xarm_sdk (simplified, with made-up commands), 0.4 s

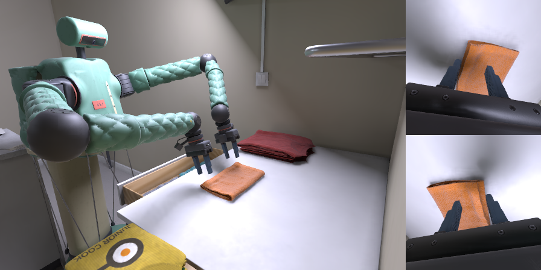R 694 -105 874, 29 -11 -95, -88 35 -31, 47. L 771 87 874, 28 -11 -95, 88 -35 31, 47. Base. Camera 966 -914 1285, -31 91 -29, 95 31 -4
right.set_servo_cartesian([693.6, -104.5, 874.2, -162.1, 0.1, -111.8])
right.set_gripper_position(363)
left.set_servo_cartesian([771.3, 86.7, 873.8, 162.2, 0.1, 68.3])
left.set_gripper_position(361)
base.move(0.0, 0.0, 0.0)

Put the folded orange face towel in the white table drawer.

right.set_servo_cartesian([704.6, -101.3, 851.4, -166.6, 0.0, -111.8])
left.set_servo_cartesian([777.7, 77.6, 851.0, 166.6, -0.1, 68.3])
base.move(0.1, 0.0, 0.0)
